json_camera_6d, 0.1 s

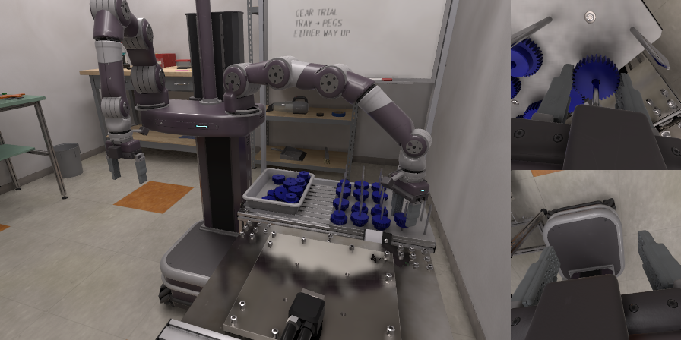R -407 22 984, 2 92 39, -94 -11 31, 94. L 428 135 881, 4 92 40, 26 37 -89, 51. Base. Camera 524, -2 -92 -39
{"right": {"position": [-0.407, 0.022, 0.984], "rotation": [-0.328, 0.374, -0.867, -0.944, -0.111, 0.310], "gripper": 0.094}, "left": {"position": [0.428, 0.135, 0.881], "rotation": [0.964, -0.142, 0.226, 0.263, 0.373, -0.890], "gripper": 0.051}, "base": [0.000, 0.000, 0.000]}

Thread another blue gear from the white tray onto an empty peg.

{"right": {"position": [-0.407, 0.022, 0.984], "rotation": [-0.329, 0.374, -0.867, -0.944, -0.110, 0.310], "gripper": 0.094}, "left": {"position": [0.429, 0.152, 0.888], "rotation": [0.963, -0.149, 0.223, 0.263, 0.369, -0.891], "gripper": 0.061}, "base": [0.000, 0.000, 0.000]}
